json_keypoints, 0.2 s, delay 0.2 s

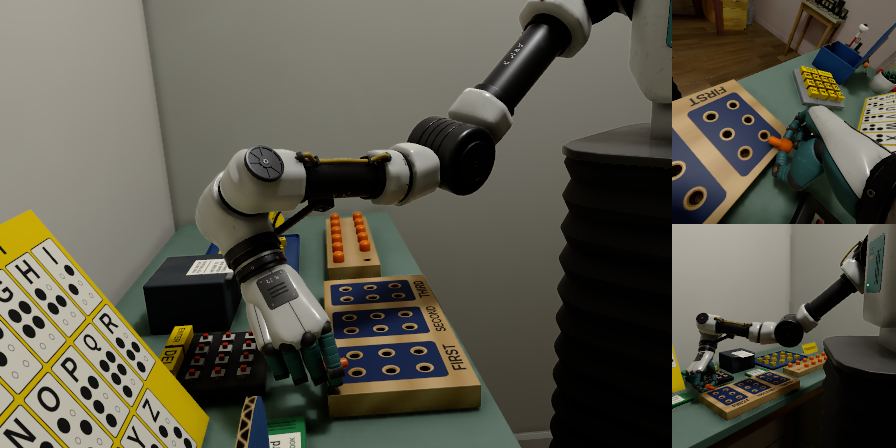R 527 -217 30, -24 9 -97, 34 94 0, 7, tips 18 30 106, 18 62 108, 6 44 70, -10 40 62, -21 39 56. Base. Camera 875 206 365, -64 -72 -27, -73 68 -6
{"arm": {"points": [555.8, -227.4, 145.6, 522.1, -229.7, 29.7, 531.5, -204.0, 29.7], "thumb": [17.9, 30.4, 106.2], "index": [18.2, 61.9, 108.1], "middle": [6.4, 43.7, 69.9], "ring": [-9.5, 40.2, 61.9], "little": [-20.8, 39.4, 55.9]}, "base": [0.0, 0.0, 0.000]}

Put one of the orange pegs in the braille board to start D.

{"arm": {"points": [553.2, -230.3, 160.5, 522.3, -229.6, 44.1, 529.3, -210.9, 44.0], "thumb": [18.0, 32.6, 105.1], "index": [18.9, 57.8, 106.6], "middle": [6.4, 43.7, 65.5], "ring": [-9.5, 40.7, 58.6], "little": [-20.8, 39.7, 53.6]}, "base": [0.2, 0.0, 0.000]}
